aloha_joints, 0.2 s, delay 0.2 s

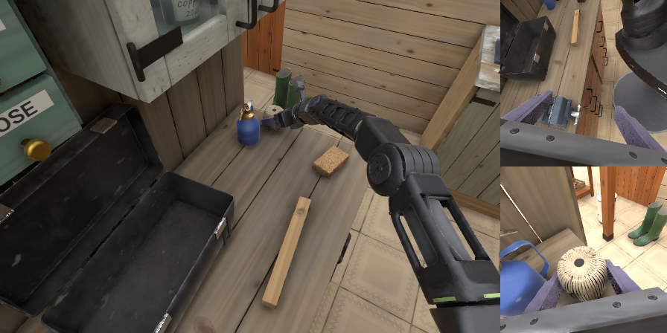R joints 103 57 20 39 29 23 124, 68 -1013 38, 27 -73 -63, -94 -34 0, 71. L joints 12 6 29 108 17 70 49, 395 8 300, -13 -61 -78, -63 66 -41, 110. Torso joints 550. Camera 348 -251 707, -16 -64 -76, -97 25 -1
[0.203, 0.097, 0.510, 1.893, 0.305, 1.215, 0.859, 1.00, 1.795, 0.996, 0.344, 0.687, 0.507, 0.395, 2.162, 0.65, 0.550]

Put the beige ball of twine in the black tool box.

[0.204, 0.097, 0.510, 1.894, 0.306, 1.216, 0.858, 1.00, 1.824, 0.924, 0.365, 0.771, 0.524, 0.381, 2.145, 0.56, 0.550]
